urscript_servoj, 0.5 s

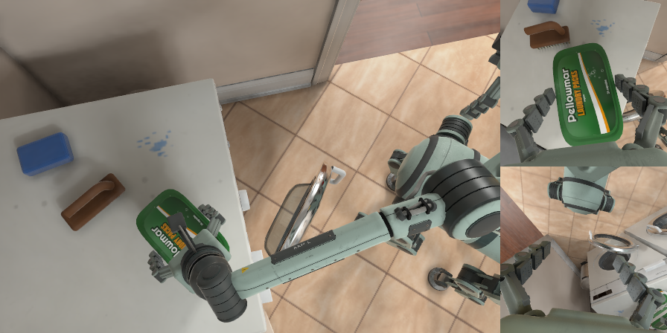R joints 137 16 -85 100 -42 98 -91, 331 40 1066, 0 0 -100, 0 100 0, 116. L joints 135 15 127 62 62 68 -77, 662 558 977, 55 -12 -83, -22 -98 0, 111. Torso joints 241. Camera 510 546 1730, 14 -22 -97, -84 -54 0
servoj([2.3879, 0.2848, -1.4909, 1.7402, -0.7369, 1.7077, -1.5911]) # right
rq_move(0) # right
servoj([2.3486, 0.2538, 2.2166, 1.0857, 1.0805, 1.1948, -1.3410]) # left
rq_move(11) # left
set_torso([0.241])

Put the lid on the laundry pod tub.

servoj([2.3433, 0.2493, 2.2180, 1.0970, 1.0824, 1.1832, -1.3503]) # left
rq_move(0) # left
